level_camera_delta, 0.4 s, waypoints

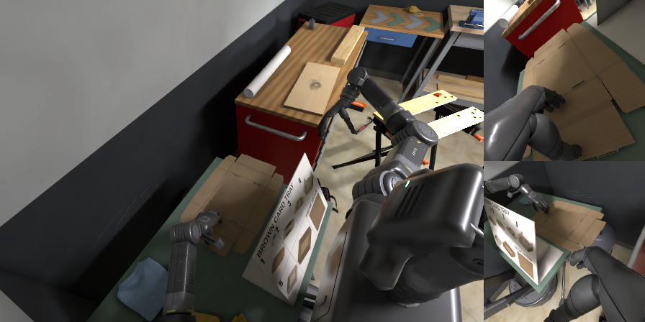R 363 637 674, 16 69 -71, -95 31 8, 96, tips 15 -12 123, 21 106 124, 4 106 125, -13 107 122, -28 104 102. L -132 862 372, 0 100 0, -38 0 -93, 78, tips 15 -4 125, 21 -99 126, 4 -95 126, -12 -94 122, -28 -94 107. Base. Camera 1689, -2 76 65, 100 2 0

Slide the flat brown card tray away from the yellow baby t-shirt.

R500500500500500500500t500500500i500500500r500500500 L474499459500506500489t500497500i500511499m499509500r500507500l500505501 B500500500
